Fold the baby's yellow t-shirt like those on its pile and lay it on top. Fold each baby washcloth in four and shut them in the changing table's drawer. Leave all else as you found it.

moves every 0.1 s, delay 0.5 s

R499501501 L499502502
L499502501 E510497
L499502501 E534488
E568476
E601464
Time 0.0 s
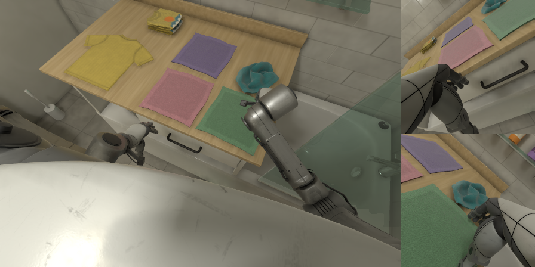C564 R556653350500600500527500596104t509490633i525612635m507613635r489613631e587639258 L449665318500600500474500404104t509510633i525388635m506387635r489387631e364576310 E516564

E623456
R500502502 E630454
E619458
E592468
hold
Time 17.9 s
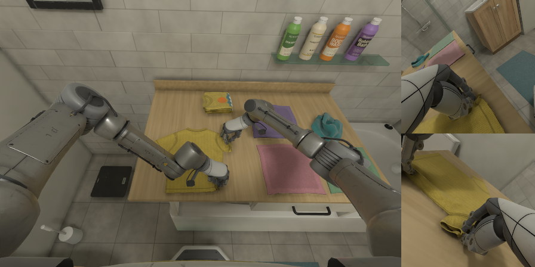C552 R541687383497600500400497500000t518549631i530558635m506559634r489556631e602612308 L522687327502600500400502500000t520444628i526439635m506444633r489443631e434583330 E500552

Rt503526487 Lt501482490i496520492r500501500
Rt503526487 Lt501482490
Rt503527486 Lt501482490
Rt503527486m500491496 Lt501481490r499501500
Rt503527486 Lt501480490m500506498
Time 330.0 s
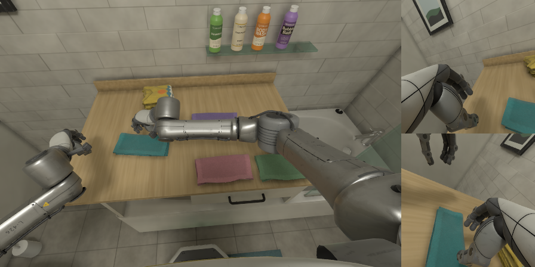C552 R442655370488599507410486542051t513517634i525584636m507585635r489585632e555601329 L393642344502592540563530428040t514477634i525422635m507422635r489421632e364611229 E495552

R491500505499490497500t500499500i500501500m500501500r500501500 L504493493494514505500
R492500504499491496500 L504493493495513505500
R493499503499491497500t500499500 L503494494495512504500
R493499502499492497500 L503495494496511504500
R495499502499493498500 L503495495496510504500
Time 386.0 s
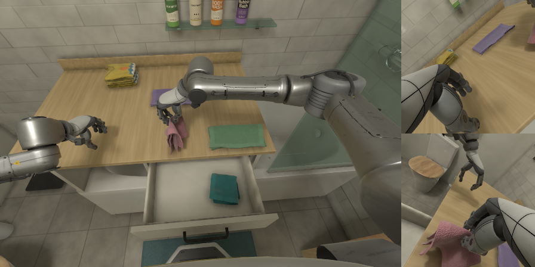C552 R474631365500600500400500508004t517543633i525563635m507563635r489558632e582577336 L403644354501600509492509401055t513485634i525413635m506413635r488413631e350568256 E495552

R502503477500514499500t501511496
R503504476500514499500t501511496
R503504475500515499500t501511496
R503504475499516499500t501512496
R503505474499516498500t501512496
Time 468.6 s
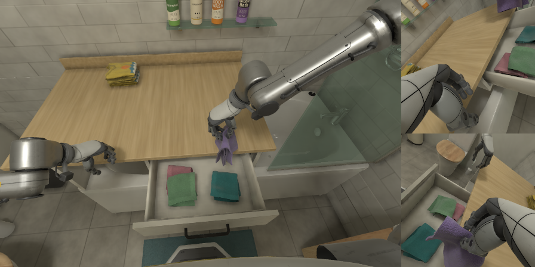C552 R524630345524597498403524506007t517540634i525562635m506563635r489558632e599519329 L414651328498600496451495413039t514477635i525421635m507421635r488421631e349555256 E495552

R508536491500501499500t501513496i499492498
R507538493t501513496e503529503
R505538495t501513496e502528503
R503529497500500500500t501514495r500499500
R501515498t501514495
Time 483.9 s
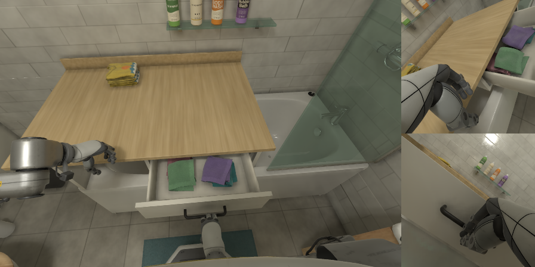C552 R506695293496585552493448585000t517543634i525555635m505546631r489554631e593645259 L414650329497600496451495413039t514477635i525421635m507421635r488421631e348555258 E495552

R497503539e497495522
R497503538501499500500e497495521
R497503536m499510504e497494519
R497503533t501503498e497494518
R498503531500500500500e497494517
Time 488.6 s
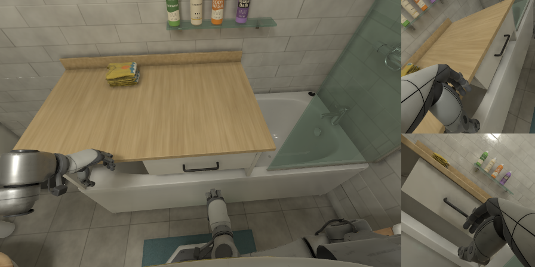C552 R512689306495588548492452587037t514524634i525577635m506577636r488578631e602639267 L415650319497600496451495413060t512487634i525411635m507411635r489410631e347553250 E495552

hold
hold
hold
L501501501
hold
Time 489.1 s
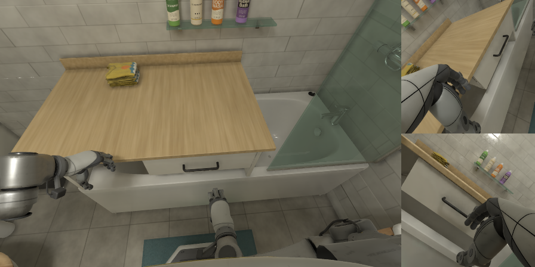C552 R514687305496588547492453588061t512513634i525589635m506590635r488590632e604638267 L415649317498600496451495413069t512492634i525407635m507407635r489406631e347553249 E495552

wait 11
L501501501
hold
hold
hold
hold
hold
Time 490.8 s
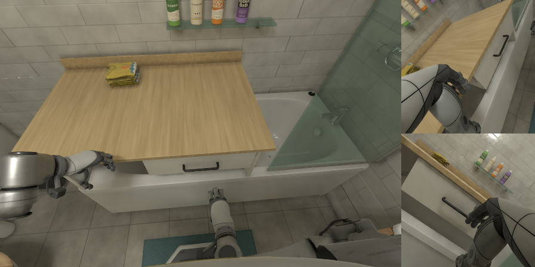C552 R514687305496588547492453588069t512509634i525593635m506593635r488594632e604638267 L415649317498600496451495413069t512492634i525407635m507407635r489406631e347553249 E495552

hold
hold
hold
hold
hold
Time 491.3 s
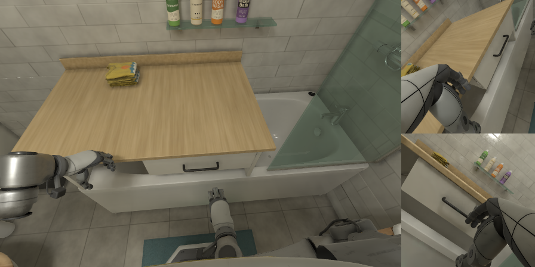C552 R514687305496588547492453588069t512509634i525593635m506593635r488594632e604638267 L415649317498600496451495413069t512492634i525407635m507407635r489406631e347553249 E495552

done
